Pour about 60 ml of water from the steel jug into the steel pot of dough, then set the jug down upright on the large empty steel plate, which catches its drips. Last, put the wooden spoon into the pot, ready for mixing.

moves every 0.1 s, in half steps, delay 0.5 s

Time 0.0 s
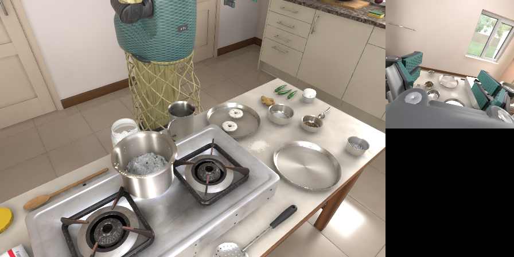C541 R558577547554506416416504446112e478481536

hold
R500502500
R500510500e500510500
R500522500e498522501
R500532500e498532499
R500538500e500538500
R500546500e506544500
R500552500e511546501
R500548500e506544500
R501542502e500542500
R501538502e498542501
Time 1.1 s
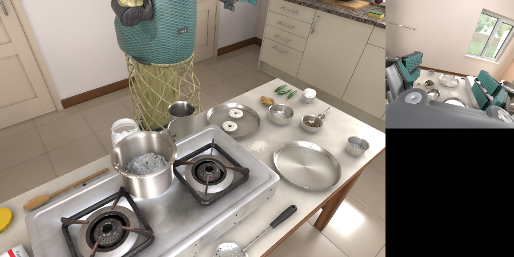C541 R558581547554507416416504446112e479485536

R500540500e498542501
R500542500e500542500
R500540500e498540499
R500540500e500540500
R500538500e500540500
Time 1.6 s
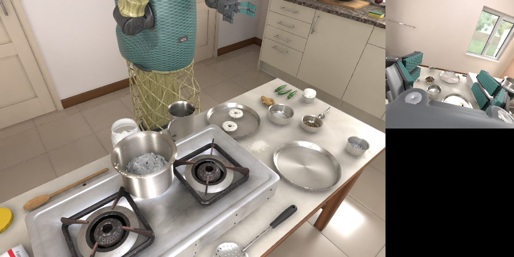C541 R558595547554506416416504446112e480499536

R501540502e500540500
R501542502e500542500
R500542500e500542500
R500540500e500540500
R500538500e498540501
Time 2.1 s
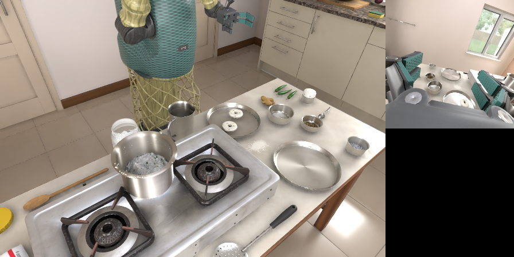C541 R558607547554506416416504446112e480511536

R500540500e498540499
R500542500e499542498
R500540500e498542499
R500540500e496540501
R498534501e494538500
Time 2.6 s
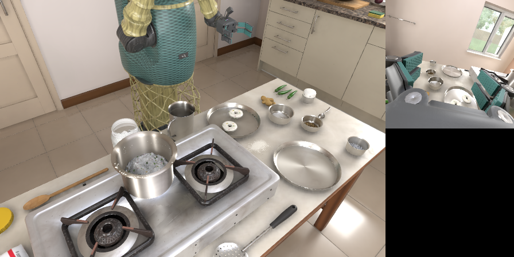C541 R558618547554506416416504446112e480522536

R498526501e489534499
R500516500e491522498
hold
hold
hold
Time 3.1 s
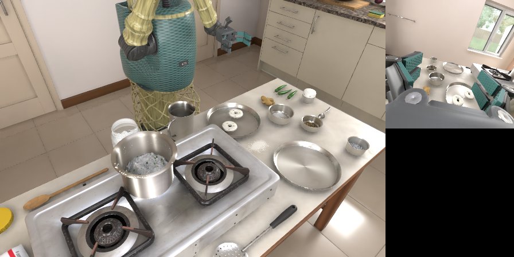C541 R558629547554506416416504446112e479533536

hold
hold
R496506491500504500500
R490512478502510501500
R482518461504518501500
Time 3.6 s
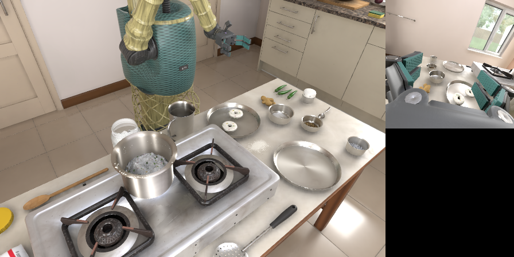C541 R558632547554506416416504446112e478536536

R474522447506524500500
R466530434507530502500
R460536426509534502500e507514473
R455538425509536502500e502498508
R452536428509536502500e500498506
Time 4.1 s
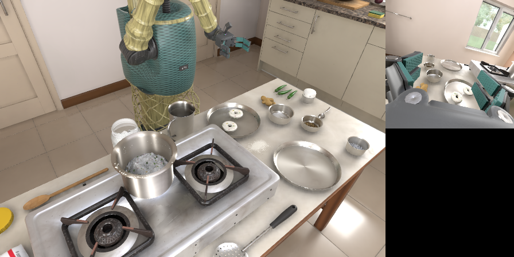C541 R556634542548508413412505452112e479537533

R447536431509538502500e499510480
R444540428509538502500e500516467
R438540431509538502500e499500498
R434536439509536502500e496498499
R431534444509536502500e490508472
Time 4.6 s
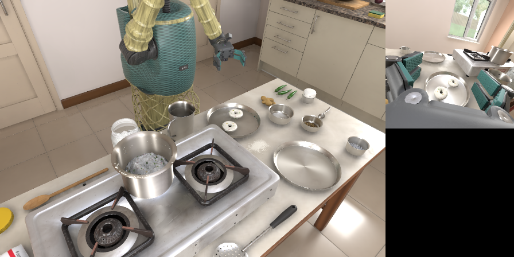C541 R545643523519515403402506482112e480539530

R428540440511536503500e490514461
R426540445509536504500e496500493
R426534455509534502500e496498499
R435528464506528500500e488506478
R443526465506524500500
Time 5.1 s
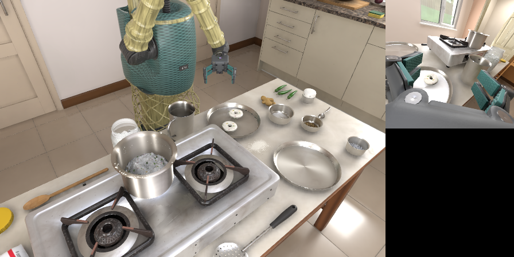C541 R530652506489522403401505513112e479540526

R457520476504518501500
R474510488502512501500
R489504497
R497502497
hold
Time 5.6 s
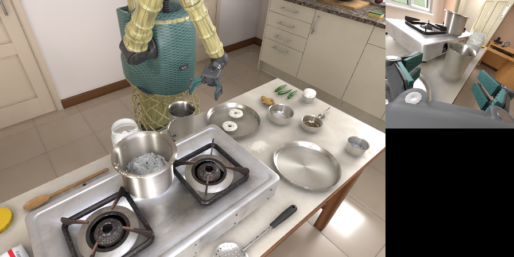C541 R509663491458530414410501544112e476543518

hold
R494502491
R485504481
R474506465
R467508453
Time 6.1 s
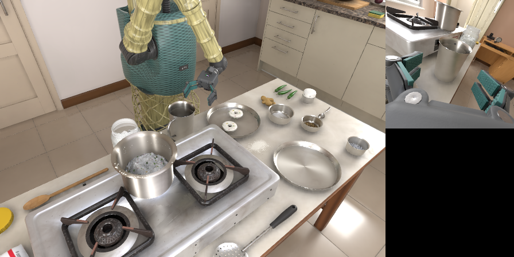C541 R506664490454531417413500549112e475544516

R464510450
R466512451
R471512454
R475512459498500499500
R478514462
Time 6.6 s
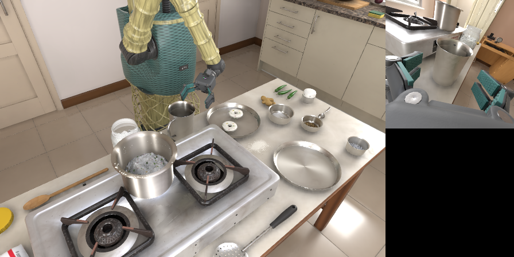C541 R501665482454531417413500549112e471544512

R480514464
R481512466e481510476
R482510470
R486508477
R492504486
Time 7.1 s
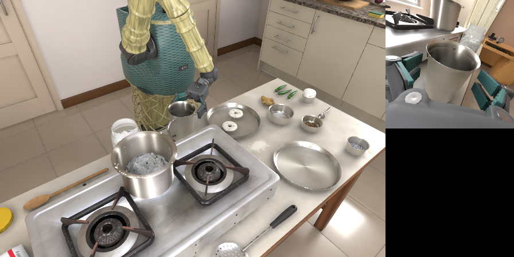C541 R493669471454530417413501549112e466545507

R497502495
hold
hold
R500500500501500502460
R500500500500500500460
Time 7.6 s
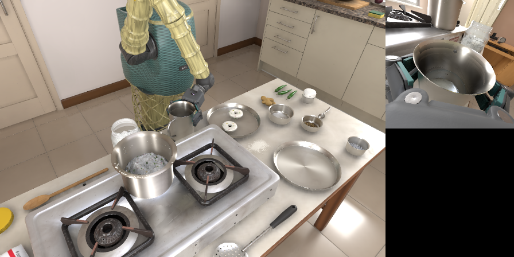C541 R489672463454530417413501549112e462548501

R500500500500500500460
R500498500500500500460
R500498500500500500490
R501498502500500500490
R501498502500500500490
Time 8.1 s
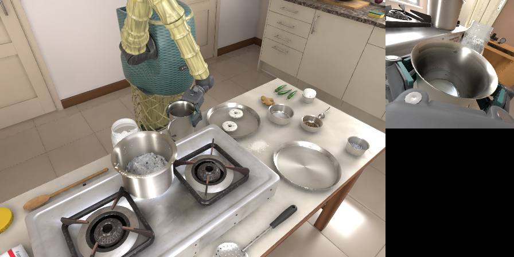C541 R489672462454530417413501549101e462548501

hold
hold
hold
hold
hold
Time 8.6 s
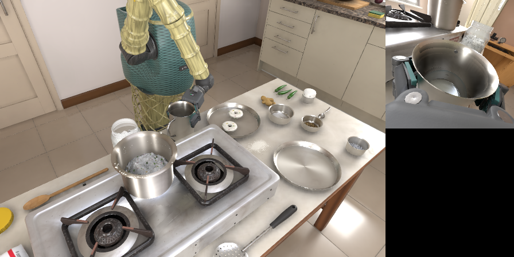C541 R489672462454530417413501549101e461548501

hold
hold
hold
R502486499
R501472498500498500500
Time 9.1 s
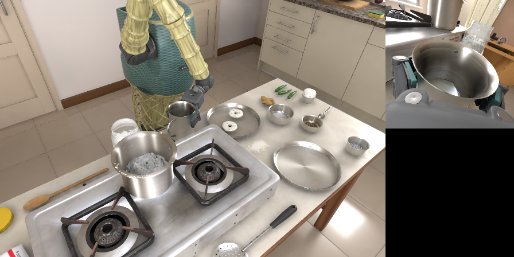C541 R489672462454530417413501549101e461548501

R501452498499496498500
R503434495499496498500
R504420493499496498500
R505410488499496498500
R507406486499494498500
R508406483497492497500
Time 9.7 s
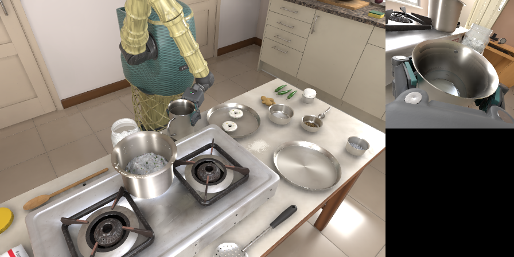C541 R489667462455530416412501547101e457544504

R508410477497490497500
R511414470499490496500
R514418459498486494500
R518424450498484494500
R521434439498480492500
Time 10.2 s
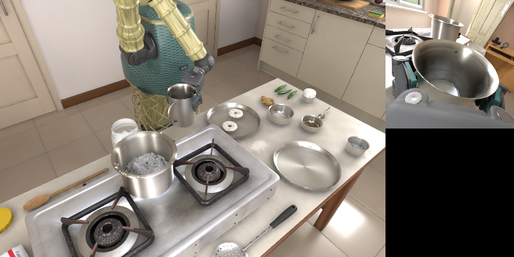C541 R490644458460531414410502543101e437533515

R525446429498478492500
R527460421498476492500
R529470416497474490500
R531480413499472490500
R530486411499472490500
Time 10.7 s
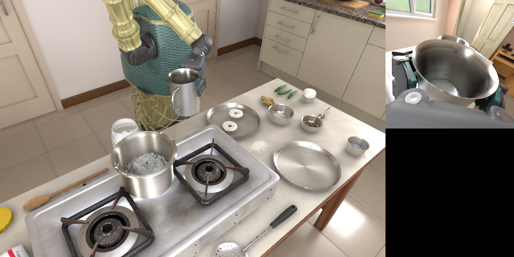C541 R494625447471532410406506532101e421531519

R530492409499472490500
R532494409497472490500
R530494409497472490500
R526492412499472488500
R516492419502474483500
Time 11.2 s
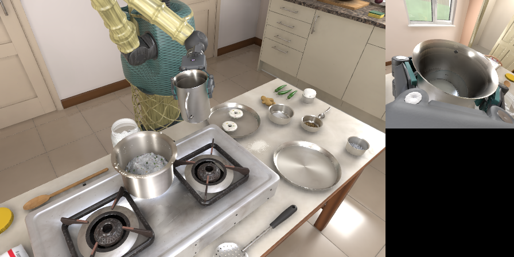C541 R502616422499533405402516507101e403539508

R506492428501478481500e451554457
R493494444503484479500e450552466
R485492460504490476500e443552474
R477492477504494476500e443550480
R474494486505496478500
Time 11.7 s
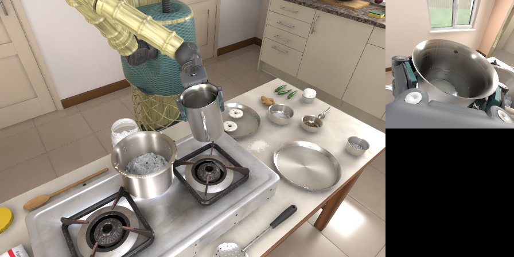C541 R509614400523530408404525485101e395550496

R473496493505498480500
R476496496506500482500
R479496497506500482500
R479498497505500480500
R476500496505500480500
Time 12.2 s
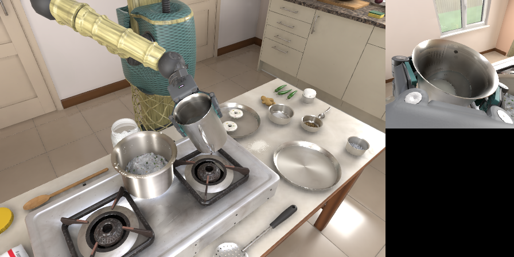C541 R506613387539527412414544476101e380564487

R476500496506500482500
R481498497504500482500
R483496498504502482500
R483500498504502482500
R485498498504500484500
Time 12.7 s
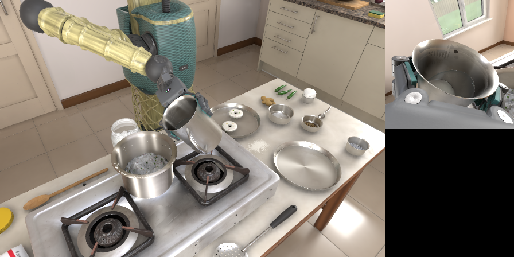C541 R498614385544524414424561478101e366577484

R489498499503498489500
R494496502502500493500
R497496503501500496500
hold
hold
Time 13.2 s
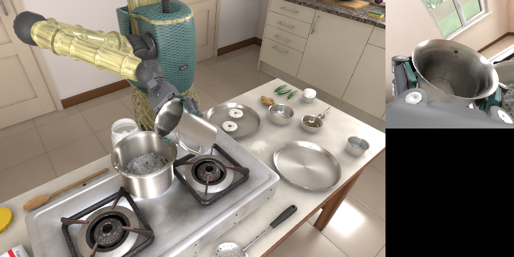C541 R493615383547521414434573481101e358587483

hold
hold
hold
R501494504
hold
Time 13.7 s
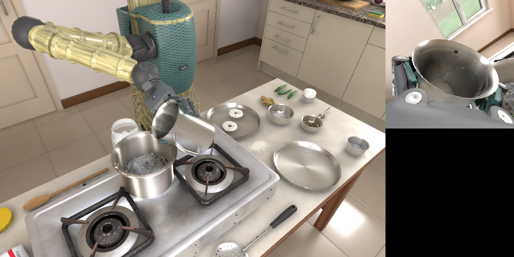C541 R492615383548520415436575482101e356589483

hold
R501494504
hold
hold
hold
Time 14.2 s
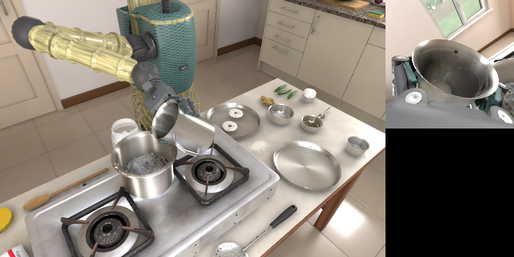C541 R492615383548520415436575482101e356589483

hold
hold
hold
hold
hold
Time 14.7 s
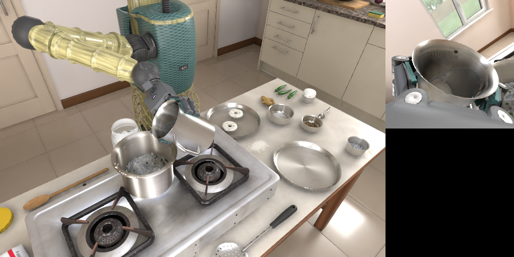C541 R492615383548520415436575482101e356589483

hold
hold
R499496502501500496500
R499498502502500493500e490522494
R496500501503500489500e485538490
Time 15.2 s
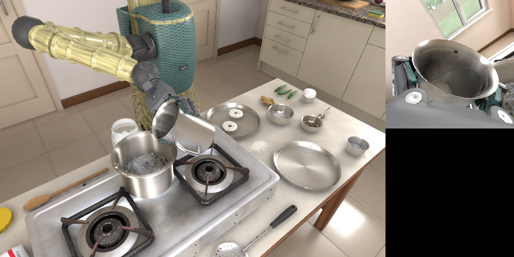C541 R492615383548520415436575482101e356589483

R494498502504500484500e482544488
R494492502504500482500
R499488502504500482500
R501486504504500484500
R499486502505500486500
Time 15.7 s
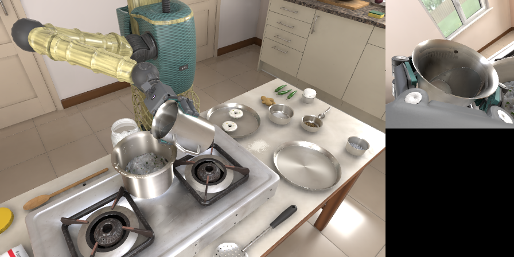C541 R492615383549520415439577483101e355593481

R499488502503500487500
R499490502501500489500
hold
R501492504501500496500
hold
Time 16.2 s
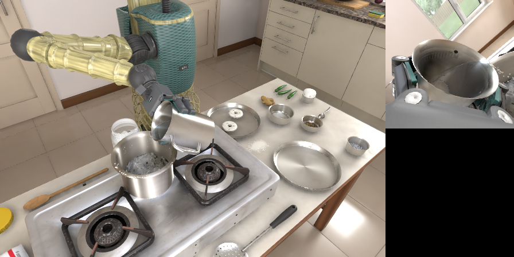C541 R491614383551516415449585486101e352599480

hold
hold
hold
hold
hold
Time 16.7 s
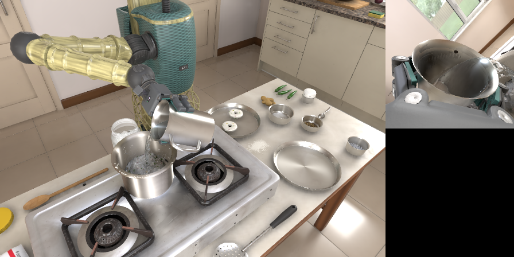C541 R490613383552514416455588487101e351602480

hold
hold
R501496504501500502500
R501498504498500507500
R503502503497500511500
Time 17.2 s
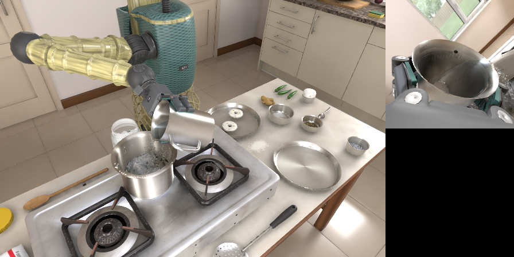C541 R490613383552514416455588487101e351602480

R505508503494500518500
R507506504494500522500
R512498505494500524500
R521490509493500527500
R530486513491500529500
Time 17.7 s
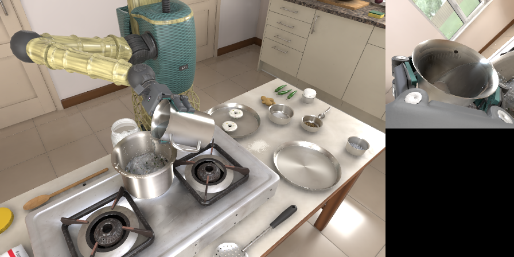C541 R491613383551515415451586486101e351601480

R537488513491500529500
R539488515493500529500
R541490514493500529500
R543490515491500529500
R548496516491500529500
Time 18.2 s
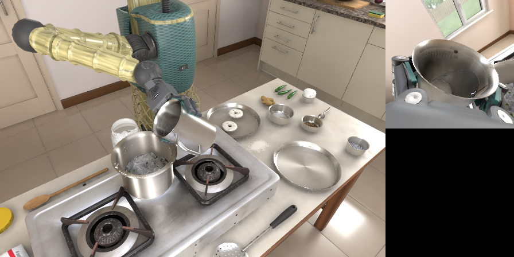C541 R495614384546522414429568480101e359587482

R550502516493500529500e580438514
R548506516493500529500
R541508516491500529500
R532516512491500529500
R525524510493500529500
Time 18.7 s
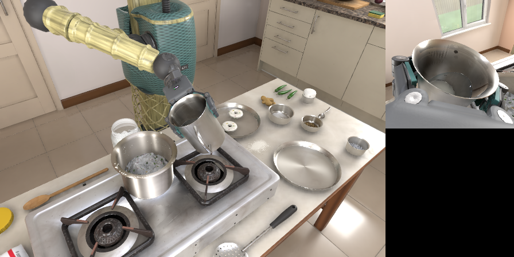C541 R506613387538527412413542475101e377570484

R521524509494500524500
R517516508495500520500
R510508506495498514500
R505504505498500509500
R501500504499500504500
